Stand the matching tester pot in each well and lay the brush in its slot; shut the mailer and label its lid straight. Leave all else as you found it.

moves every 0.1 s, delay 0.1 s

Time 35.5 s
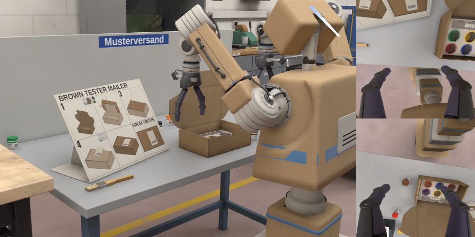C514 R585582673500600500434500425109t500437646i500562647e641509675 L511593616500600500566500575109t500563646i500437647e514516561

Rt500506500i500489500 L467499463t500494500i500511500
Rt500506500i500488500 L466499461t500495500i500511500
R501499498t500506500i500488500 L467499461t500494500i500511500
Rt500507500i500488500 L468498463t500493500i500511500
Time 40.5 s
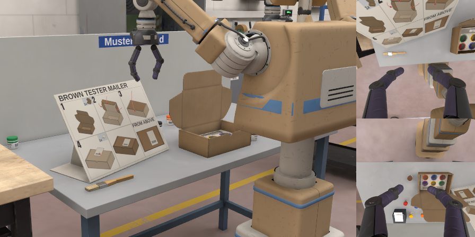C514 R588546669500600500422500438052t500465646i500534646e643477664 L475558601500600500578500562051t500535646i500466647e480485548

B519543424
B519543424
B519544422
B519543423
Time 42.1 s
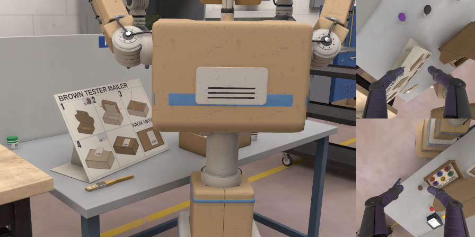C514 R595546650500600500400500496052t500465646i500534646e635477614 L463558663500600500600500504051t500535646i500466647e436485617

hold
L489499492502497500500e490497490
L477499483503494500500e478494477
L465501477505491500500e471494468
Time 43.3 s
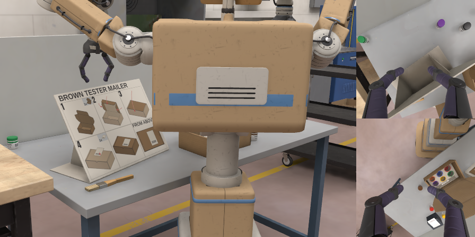C514 R595546651500600500400500496052t500465646i500534646e635477614 L423571652494598516592499539051t500535646i500466647e407497592

L453522500505488504500
L455522500506489505500e486531491
L454522500506488505500e487533492
L452523500505487505500e490530493
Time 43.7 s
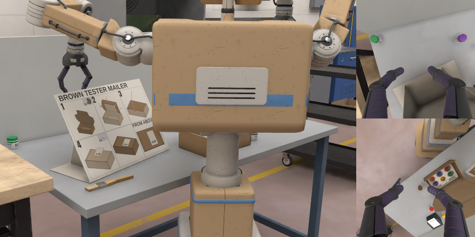C514 R595546651500600500400500496052t500465646i500534646e635477614 L402581653487597522584499554051t500535646i500466647e399509586

L453522500505488505500e493525494
L453522500505488506500e495523496
L454521501505488506500e496521498
L453522500505488506500e498516500
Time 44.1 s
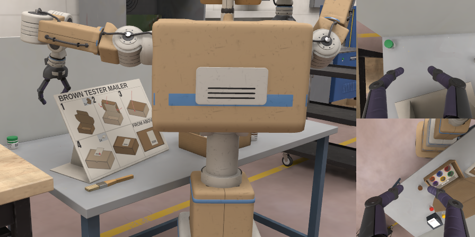C514 R594546651500600500400500496052t500465646i500534646e635477614 L381592653477594525573499569051t500535646i500466647e396521583

L453522500505488506500e499511501
L453521501504488506500e501509506
L455521501504489506500e501510512
L456521501504489506500
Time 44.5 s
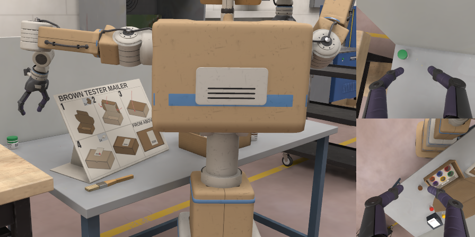C514 R595546650500600500400500496052t500465646i500534646e635477614 L361602653466591525559500581051t500535646i500466647e395527584

L462520501504490506500
L475518501503494504500
L489515500501498502500
L497508500
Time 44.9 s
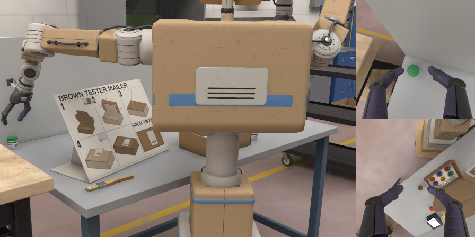C514 R594546651500600500400500496052t500465646i500534646e636477614 L344612653457587523547500588052t500535646i500466647e397531591

L500501500501500501500
hold
hold
hold
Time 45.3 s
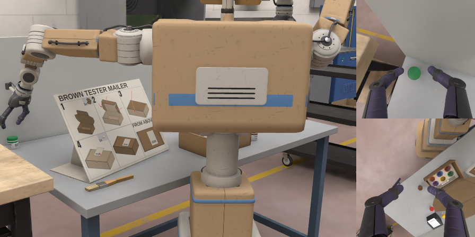C514 R595546651500600500400500496052t500465646i500534646e636477614 L343615653456587523547500588052t500535646i500466647e397532592

hold
L502497499
L503496498
hold
hold
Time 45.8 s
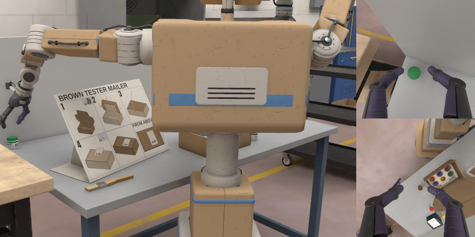C514 R595546651500600500400500496052t500465646i500534646e635477614 L343614653456587524547500588052t500535646i500466647e397532591

hold
L503507496
L504516492
L503520493
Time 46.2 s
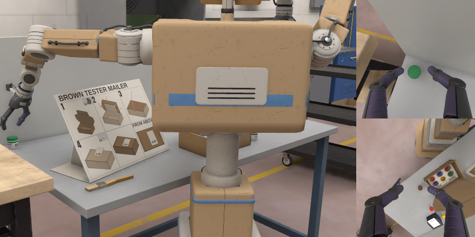C514 R595546651500600500400500496052t500465646i500534646e635477614 L344617652456587523547500588052t500535646i500466647e397532591

L502520495
L502519498
L501516499
L501509499
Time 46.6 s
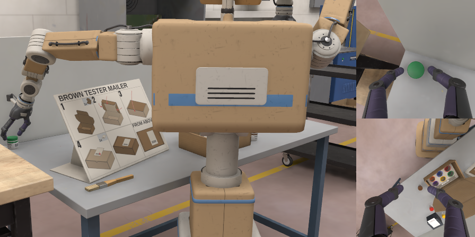C514 R595546651500600500400500496052t500465646i500534646e635477614 L344627651456587523547500588052t500535646i500466647e397535592

hold
hold
Lt500495500i500505500
hold
Lt500495500i500505500
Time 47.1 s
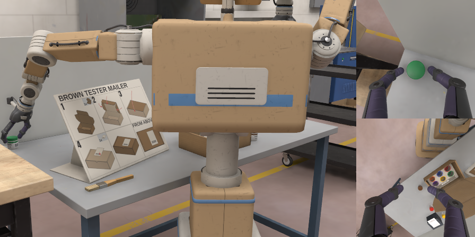C514 R595546650500600500400500496052t500465646i500534646e636477614 L344628651456587524547500588050t500534646i500467647e398537593

Lt500494500i500505500
Lt500494500i500505500
Lt500494500i500505500
Lt500497499i500504499
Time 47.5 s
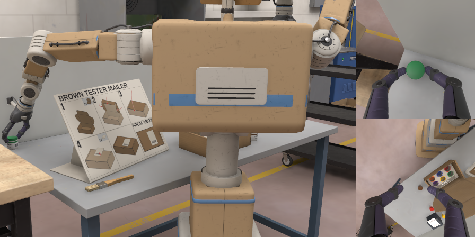C514 R595546651500600500400500496052t500465646i500534646e635477614 L344628651456587524547500588037t500527646i500473647e398537593

Lt500492497i500513496
Lt500486495i500521493
Lt500484495i500524492
Lt500484495i500524492
hold
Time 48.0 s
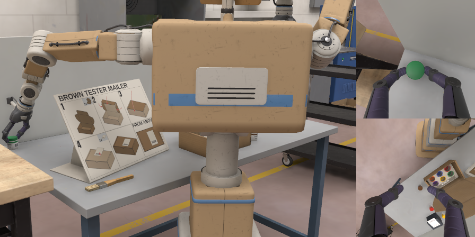C514 R595546651500600500400500496052t500465646i500534646e635477614 L344628651456587524547500588033t500525646i500475646e398537593

hold
L501484499
L501469499
L502457499
L503449499
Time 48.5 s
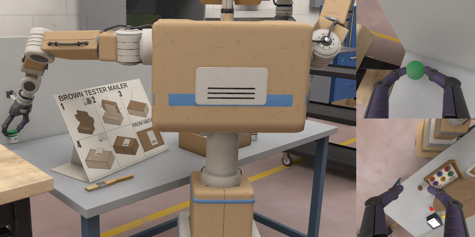C514 R595546651500600500400500496052t500465646i500534646e635477614 L344620651456587524547500588033t500525646i500475646e397534591

L510449501499500500500
L520454504497500500500
L533463508496501500500
L544470510496503501500
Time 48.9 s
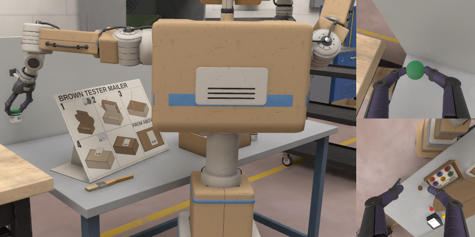C514 R595546650500600500400500496052t500465646i500534646e635477614 L350600652456587523548501588033t500525646i500475646e396529586

L548472511497503501500
L548472511499503500500
L547471513500503500500e508478515
L545470512501503500500e511467516
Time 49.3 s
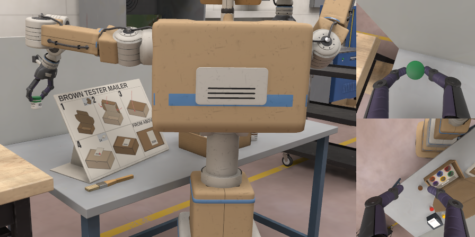C514 R595546651500600500400500496052t500465646i500534646e635477614 L370588658456587523552503585033t500525646i500475646e397524589

L544466512503503500500e513462513
L543465511504503500500e514464510
L542465509504502499500e516466510
L541465509504502499500e518467510
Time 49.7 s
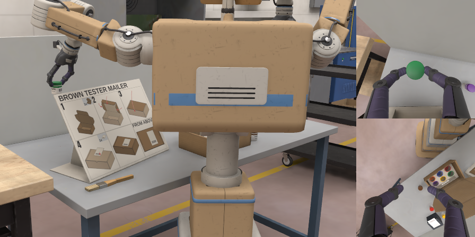C514 R595546651500600500400500496052t500465646i500534646e635477614 L388574664457585530556499583033t500525646i500475646e401510594

L541466509504502498500e520467509
L544466507504501498500e522468508
L547470503503500497500e524468508
L550475499502499496500e528467507
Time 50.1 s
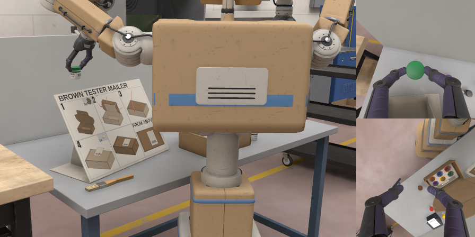C514 R595546651500600500400500496052t500465646i500534646e635477614 L406560668459584536558493581033t500525646i500475646e409496597

L552482494500496494500e532469509
L554489490498493493500e535471510
L554494488496492493500e537475512
L553496486495491493500e535482513
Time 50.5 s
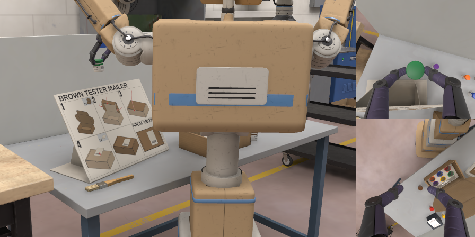C514 R595546651500600500400500496052t500465646i500534646e635477614 L428554666463587534551489585033t500525646i500475646e422482600

L553498485494491493500e537484512
L553499485494491493500e538485511
L554500484494491494500e538489512
L553502484494491495500e535495515
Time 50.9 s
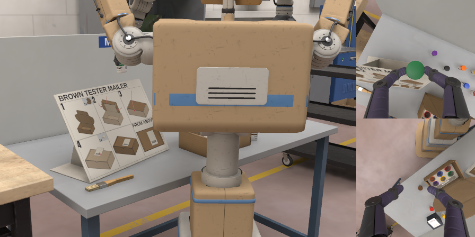C514 R595546651500600500400500496052t500465646i500534646e635477614 L451554660467592522538491592033t500525646i500475646e438475605

L553505484494490495500e538496513
L550510483495490497500e539497510
L541521479497490499500e533503514
L532533475498490501500
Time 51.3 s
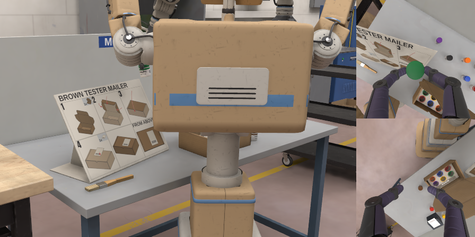C514 R595546651500600500400500496052t500465646i500534646e635477614 L473557653468594512524496597033t500525646i500475646e454472609

L520541473499491503500
L510545474499492504500
L506546474499492505500
L507546474500492505500
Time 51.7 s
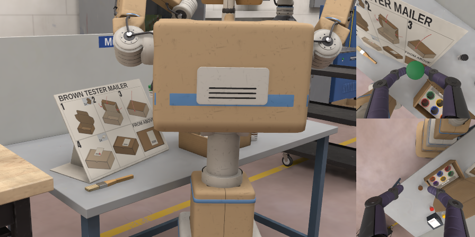C514 R595546651500600500400500496052t500465646i500534646e635477614 L481576642462592506511498599033t500525646i500475646e465478619

L507545475500492506500e533531522
L506544476499493506500e535534519
L505536480499494505500
L504527484499495504500e519530513
